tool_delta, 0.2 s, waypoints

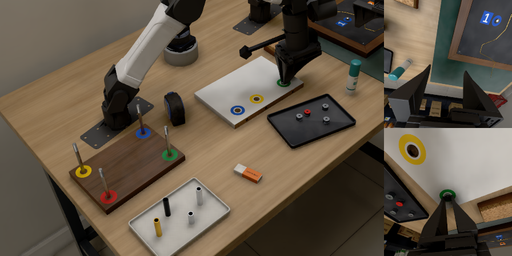R 186 796 985, 15 99 3, -33 3 94, 16. L 408 699 1101, 4 100 -3, 74 -1 67, 75. Camera 826, -5 70 72, 100 7 0

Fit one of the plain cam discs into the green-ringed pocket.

R496500502500505500513 L500500500
